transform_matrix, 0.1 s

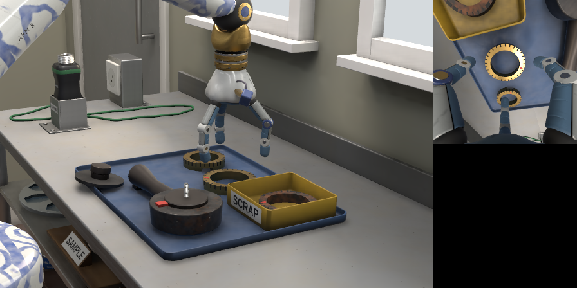R 629 117 82, 1 0 -100, -69 72 0, 111, tips 0 -64 146, 55 32 147, -55 32 147. Camera -73 -945 481, 51 81 -30, 85 -53 1
matrix: -0.722 -0.692 0.009 0.629 -0.692 0.722 0.002 0.117 -0.008 -0.005 -1.000 0.082; gripper: 0.111; thumb: 0.000 -0.064 0.146; index: 0.055 0.032 0.147; middle: -0.055 0.032 0.147

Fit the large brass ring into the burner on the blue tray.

matrix: -0.722 -0.692 0.008 0.629 -0.692 0.722 0.002 0.117 -0.007 -0.004 -1.000 0.066
